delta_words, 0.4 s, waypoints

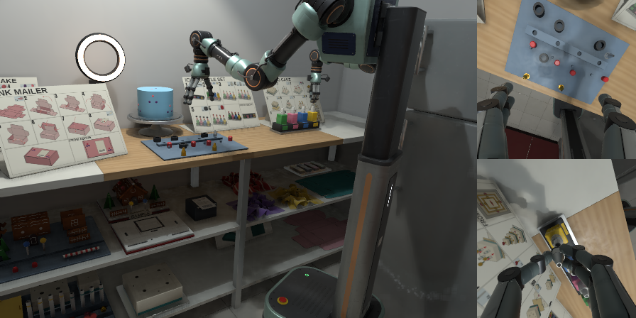R 436 297 1989, 0 100 -4, 14 -4 -99, 9, tips 0 -14 145, 12 13 146, -12 13 147. L -146 246 1470, 0 100 0, 60 0 80, 126, tips 0 75 145, 12 -74 147, -12 -74 147. Base. Camera 466, 2 32 95, 100 -6 0

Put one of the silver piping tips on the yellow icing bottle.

R right 6 down 8 tipaway 0 close 9t500508497i500495498m500493498 B500500500
